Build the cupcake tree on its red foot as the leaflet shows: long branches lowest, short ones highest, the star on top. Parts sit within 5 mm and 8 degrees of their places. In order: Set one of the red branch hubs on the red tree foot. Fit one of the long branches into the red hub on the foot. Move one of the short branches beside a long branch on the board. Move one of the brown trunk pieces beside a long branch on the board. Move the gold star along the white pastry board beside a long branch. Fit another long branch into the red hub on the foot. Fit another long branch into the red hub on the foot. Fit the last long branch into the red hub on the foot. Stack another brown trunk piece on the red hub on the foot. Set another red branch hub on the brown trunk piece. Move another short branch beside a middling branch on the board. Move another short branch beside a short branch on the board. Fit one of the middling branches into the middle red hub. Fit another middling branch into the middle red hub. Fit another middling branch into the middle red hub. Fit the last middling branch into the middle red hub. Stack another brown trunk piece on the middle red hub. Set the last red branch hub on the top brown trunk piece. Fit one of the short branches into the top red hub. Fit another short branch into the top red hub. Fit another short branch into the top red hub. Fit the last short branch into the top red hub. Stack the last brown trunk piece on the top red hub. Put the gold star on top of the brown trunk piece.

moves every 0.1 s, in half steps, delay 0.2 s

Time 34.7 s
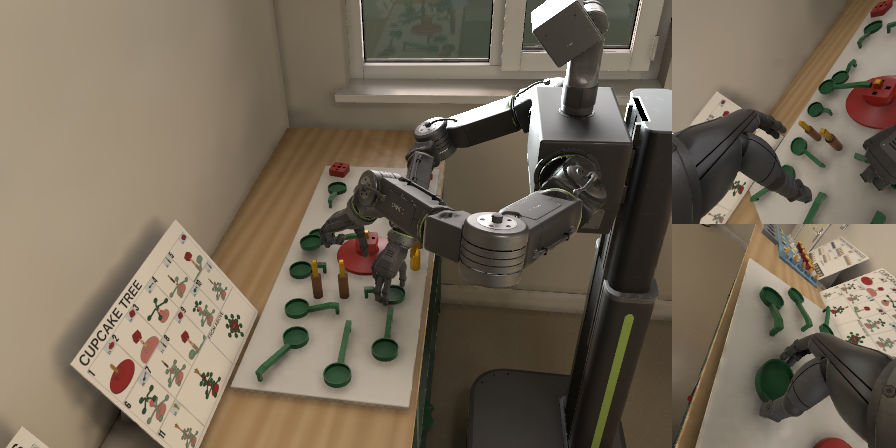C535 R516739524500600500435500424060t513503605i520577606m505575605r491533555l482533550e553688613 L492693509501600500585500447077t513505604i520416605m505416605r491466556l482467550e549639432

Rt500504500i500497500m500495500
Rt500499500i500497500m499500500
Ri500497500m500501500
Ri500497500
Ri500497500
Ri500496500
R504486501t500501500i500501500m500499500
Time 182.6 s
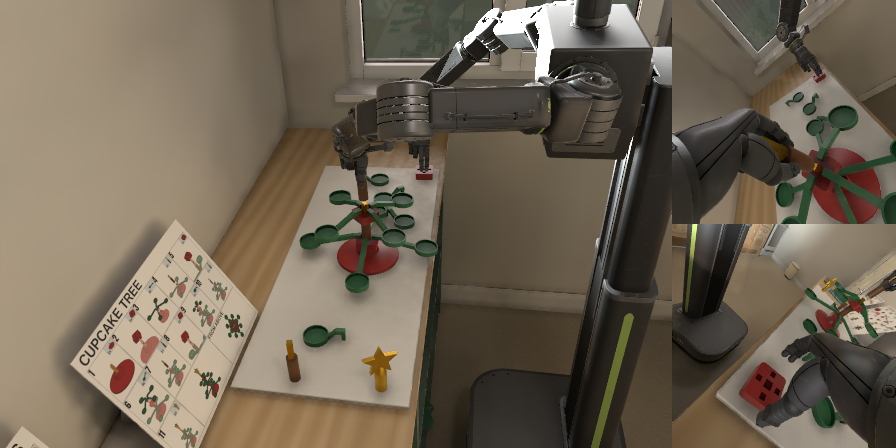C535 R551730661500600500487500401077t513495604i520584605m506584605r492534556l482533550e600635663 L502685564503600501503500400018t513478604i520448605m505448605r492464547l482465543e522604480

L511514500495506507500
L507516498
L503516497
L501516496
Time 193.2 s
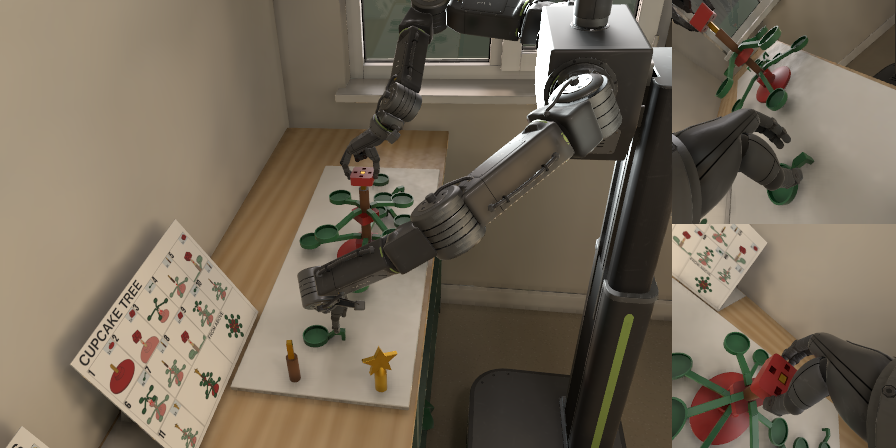C535 R503682564501600498403502523046t513510605i520568605m505569605r492535547l482535543e551606624 L485728491499600500484500401036t513485604i520437605m505436605r492467555l482467550e536640452

R504514500499498502500
Re498500495
hold
hold
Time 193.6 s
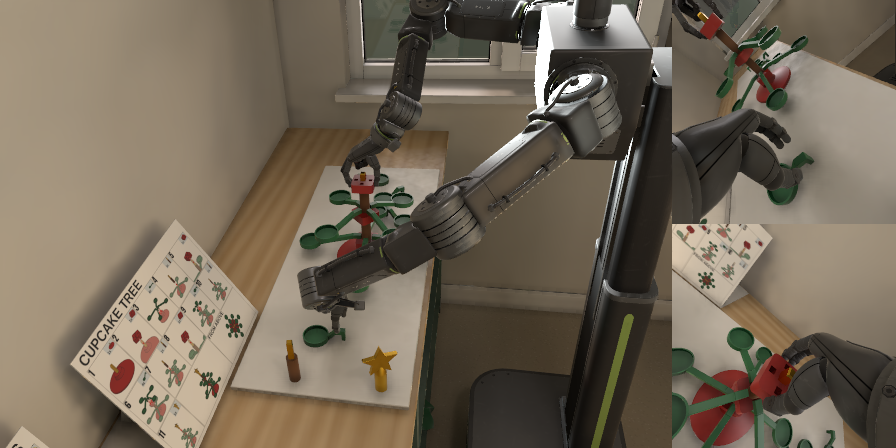C535 R503687564501600498402502521046t513510605i520568605m505569605r492535547l482535543e551609624 L485728491499600500484500401036t513485604i520437605m505436605r492467555l482467550e536640452

hold
R501500503
hold
Rt500508499i499496500m500497500 L501502503t500495500i500505500m500504500
R503498503t500501500i500500501m500499500 L501510503
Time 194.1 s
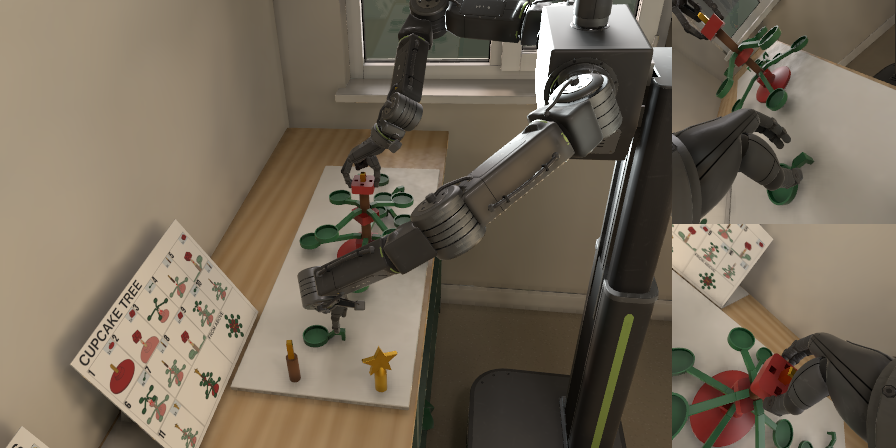C535 R503687564501600498402501521046t513510605i520568605m505569605r492535547l482535543e551608624 L485728491499600500484500401036t513485604i520437605m505436605r492467555l482467550e536640452

Rt500499500i500501500m500501500 L501520503500502500500m500504500
Rt500499500i500502500m500502500 L501528503t500496500i500504500m500504500
Rt500498500i500502499m500502500 L503530503i500504500m500504500
Rt500497500i500503500m500503500 L504526501t500497500i500504500m500504500
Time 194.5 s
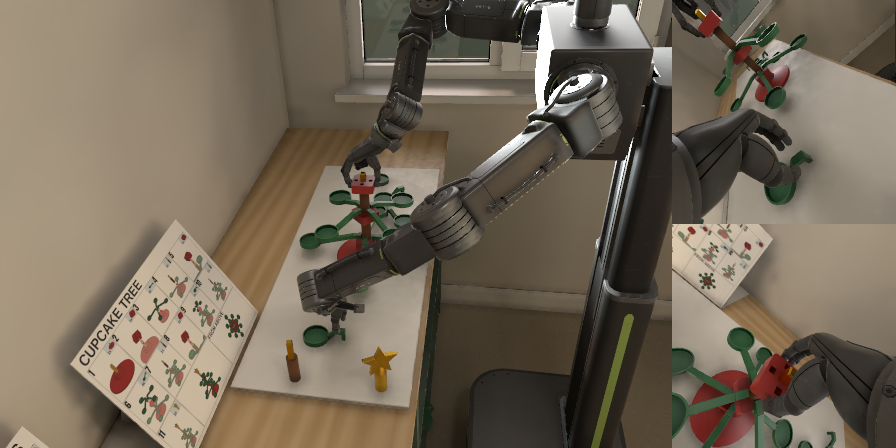C535 R503687564501600498402501521050t512508605i520570606m505570605r492535547l482535543e551608624 L484730491500600500483500401027t513481604i520441605m505440605r492467555l482467550e536642454

Rt500492500i500508500m500508500r500500502l500500501 L506518502t500497500i500504500m500504500
R504496501t500488500i500512500m500512500r500499503l501498503 Lt500497500i500504500m500504500
R502490501r500499506l500498504 Lt500496500i500504500m500504500
R502480501r500499505l500499502 Li500505500m500504500
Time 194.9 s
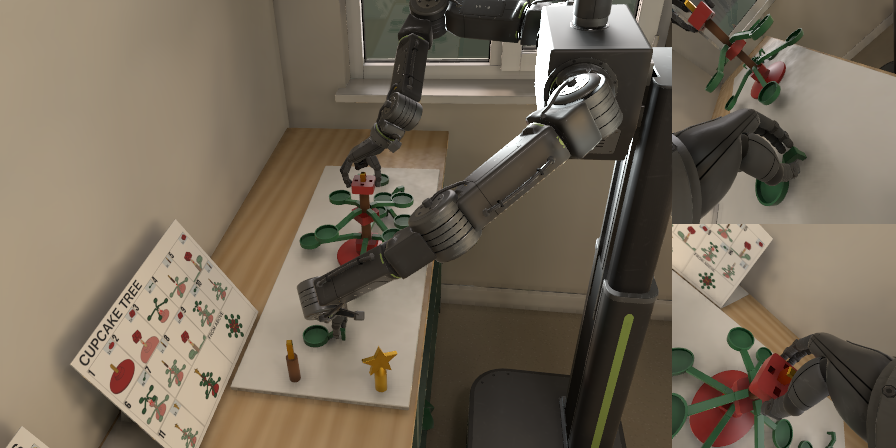C535 R503687564501600498402501521065t512501605i520578605m505578605r492535548l482535544e551608624 L485735491500600500483500401018t513477604i520447605m505446605r492467555l482467550e536646458

R504466501r500500503l500500501 Lt500496500i500505500m500504500
R503450503r500500502l500500501 Lt500496500i500505500m500504500
R503446503r500500502 Li500502500m500504500
R501452503 Lt500501500i500500499m500505500
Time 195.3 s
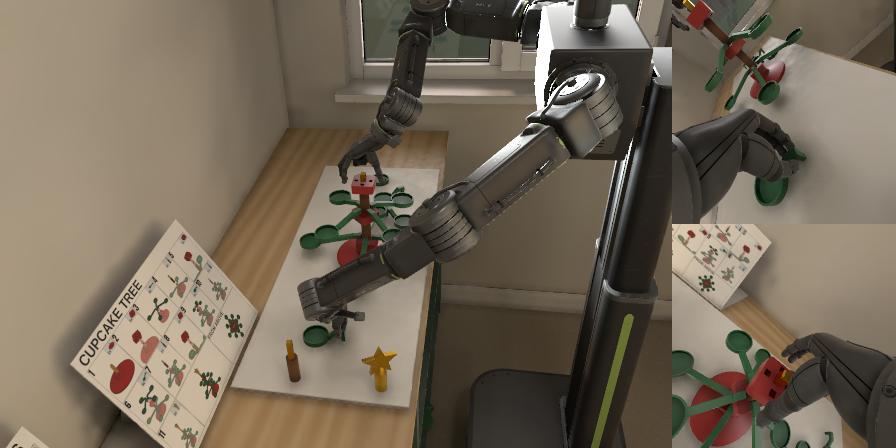C535 R503682564501600498402501521076t512495605i520583605m505583605r492534553l482533547e551605625 L485735491500600500483500401010t513474605i520451606m505450605r492467555l482467550e536646458

R504468501l500500501 Lt500496499i499503499m500501499l500500499
Rr500500501l501500501 L502498501t501489497i499506498m500503498r500499498l500500498
R502492501l501500501 Lt501483495i499508498m499505497r500500497l501500498
Rl500500501 Li499508497m499506497l501500498
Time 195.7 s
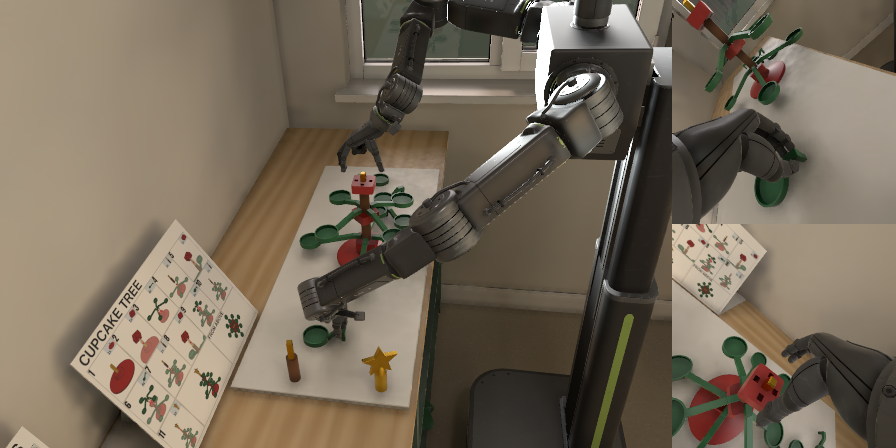C535 R503676564501600498402501521076t512495605i520583605m505583605r492534555l482533548e552602626 L485735491500600500483500401010t513474605i520452605m506452605r492467555l482467550e536646458

Rl500500502 Lt501484495i498509497m499507497r500500498l501499498
Lr500500498
R502498505t500502500i500496500m500497500 L503494503r500500498l500500498
R503490514500504500500t500507500i500491500m500491500 L505478508500498500500
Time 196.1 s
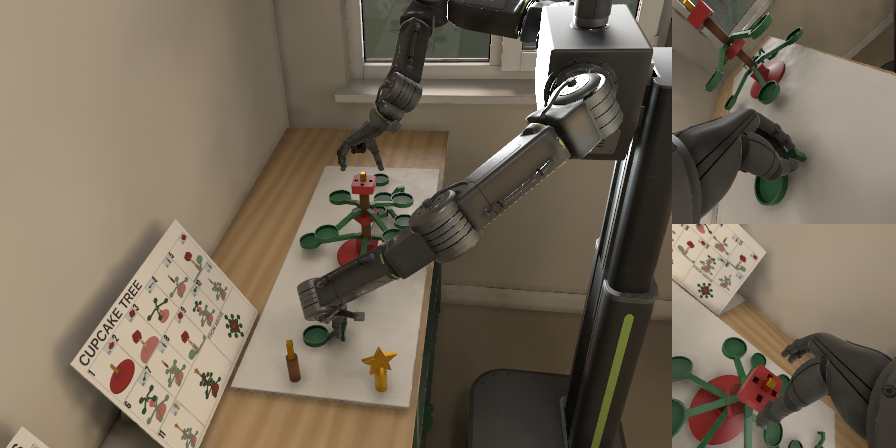C535 R503676564501600498402501521076t512495605i520583605m505583605r492534555l482533549e552602626 L484735491500600500483500401008t513472605i520453605m505452605r492466552l483467547e536646458

R504486529500508500500t500511500i500487500m500488500e510486514 L506458517500492500500r500500498l500500498
R504498557500516500500t500510499i500487500m500488500e517494528 L512436541500480500500e508454450
R503520582500524500500t500509499i500489500m500488500e521506540 L520420567500468500500
R503546606500534500500t500510500i500495500m500495500e525524548 L526408589499452502500r500499498l500499498
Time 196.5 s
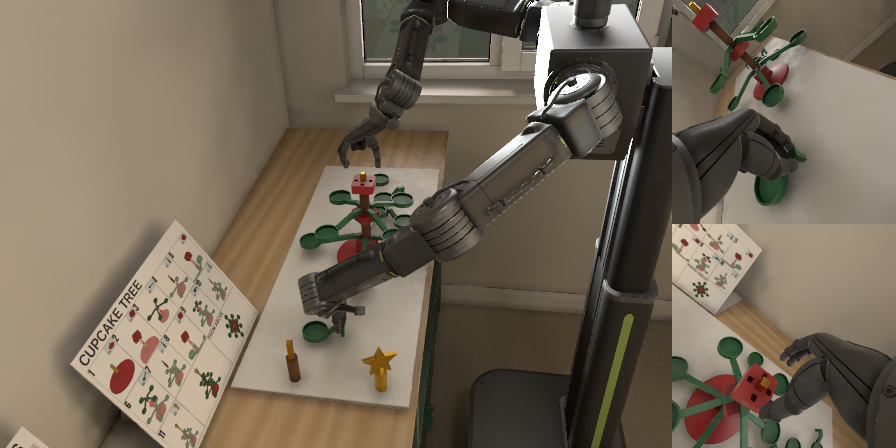C535 R502675567501600498403501524058t512503605i520573605m505574605r492534555l482533550e553601627 L485731493500600500485500401008t513472605i520453606m505452605r492467550l482467545e536644456

R502562618500544500500t500505500i500496500m500495500e524536545 L528402600500442500500
R502568618502548501500t500505500e520542537 L528406600502436501500
R503568612502550501500t500499500i499500500m500499500e517544530 L528412596504434501500e484430498
R503558595503544499500t500504500i500498500m500498500l500500499e513538522 L523428579504442501500r499499499l500499499e458382542
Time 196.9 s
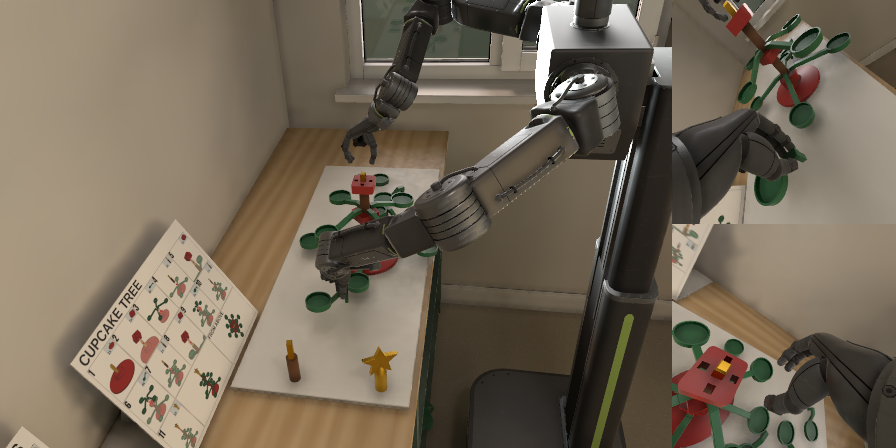C535 R502682584501600497410502543041t513512605i520565605m505566605r492534555l482533550e557603634 L488717506499600498512498401008t512472605i520453606m505452605r492466548l482466543e537632447

R503544572502536501500t500502500i500499500m500499500l501500500e510530514 L522442560505454498500e453366579
R504532553502528501500t500505500i500498500m500498500e505522508 L519454541503466497500e464396561
R504528546502524501500t500501500i500501500m501500500e503518503 L518462532501472496500e492470514
R504524540500522500500i500501500m500501500 L516466532501472498500e510520478
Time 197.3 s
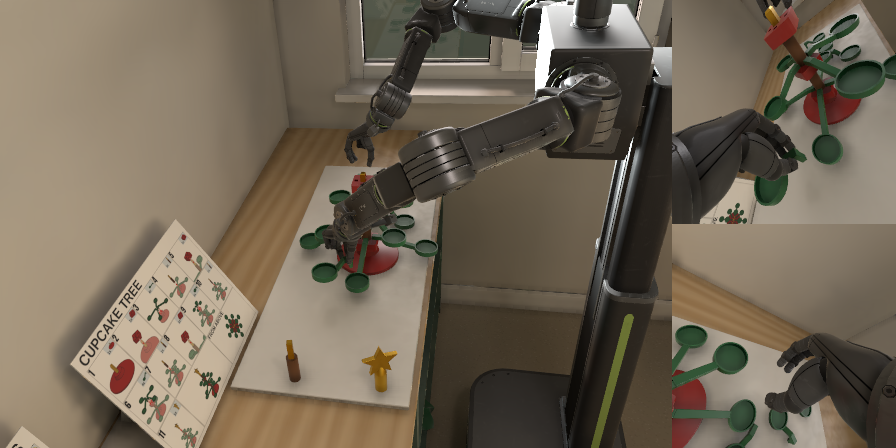C535 R502692600500600498424501565036t513515604i520563605m505563605r492534555l482533550e560610639 L491705520499600499544500410008t512472605i520453606m505452605r491465547l482465543e529608454

R503524537500522500500t500499500m500501500 L512466530501470503500e512534475
R503534555502530501500 L512454543499460502500
R503552582502544501500 L516436566499444502500
R502566608502556501500 L521418587499430502500
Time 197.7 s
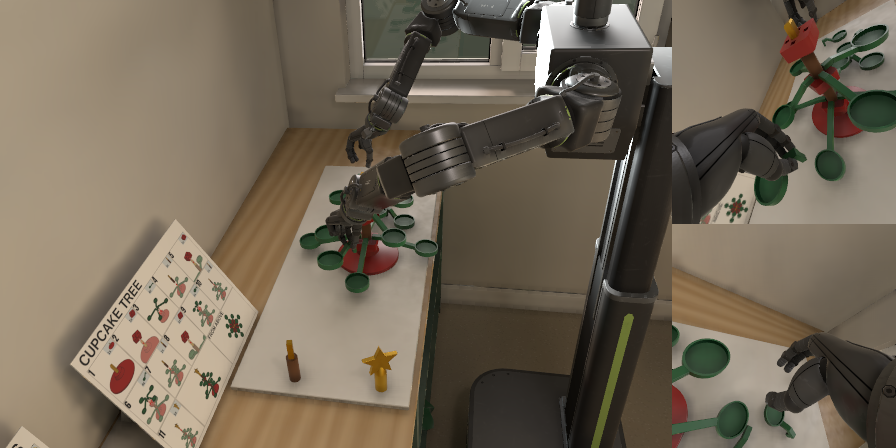C535 R503696606500600498431501573036t513516605i520564605m505564605r492534555l483533550e561612640 L494700525500600499556499417008t512472605i520453606m505452605r491465547l482465542e531611451

R502574620501560498500e506550502 L523408598501424503500
R503576623501560498500e503550497 L526406600501428503500
R503576623502560501500 L527408598501434503500e458464612
R502574618502556501500 L527422592499446502500e463458616
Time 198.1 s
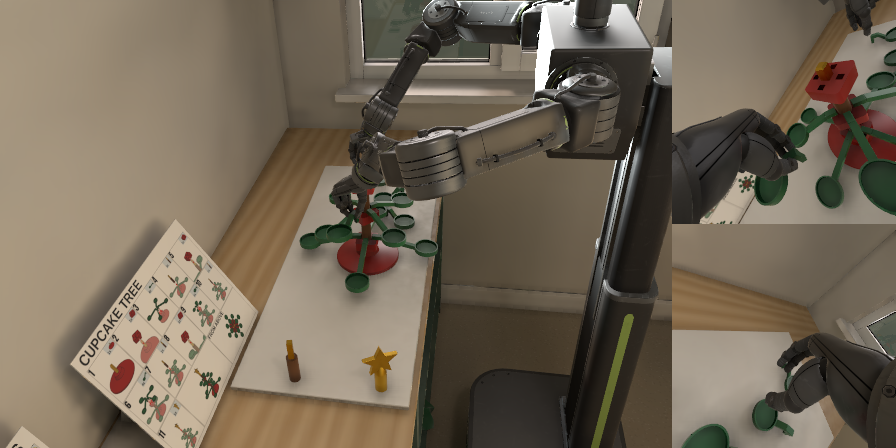C535 R502707623500600498457502590036t513515605i520564605m505564605r492534555l483533550e562619642 L496687538500600499583499445008t512472605i520453606m505452605r491465547l482465542e529615455

R504572615502550501500 L525438582500456500500e473446618
R504564604502540501500 L520462565498468499500e483452596
R504556591502532501500 L517488547498480499500e491464576
R503542572502524501500 L510500525499488502500e495484552
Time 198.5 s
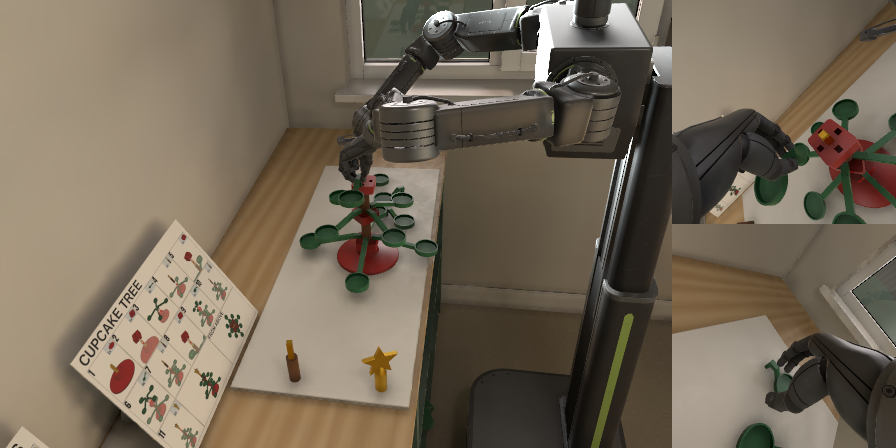C535 R502720643500600498487502599036t513515605i520564605m505564605r492534555l483533550e563628641 L500675553500600499596500473008t512472605i520453606m505452605r491465547l482465542e523609472

R502532552502516501500 L507504511
R501518530
R501508515502504501500
hold
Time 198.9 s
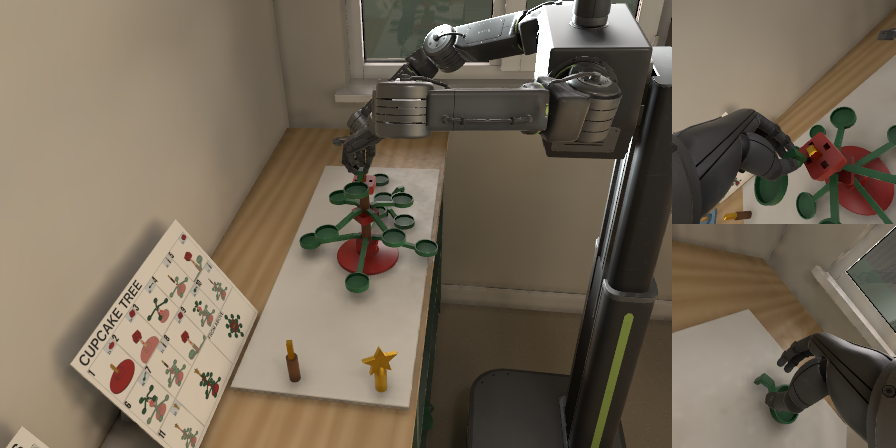C535 R503727656501600499501501600036t513515605i520564605m505564605r492534555l483533550e563637637 L502674558499600498598500480008t512472605i520453606m505452605r491465547l482465542e522604482

hold
hold
hold
hold
L501500496
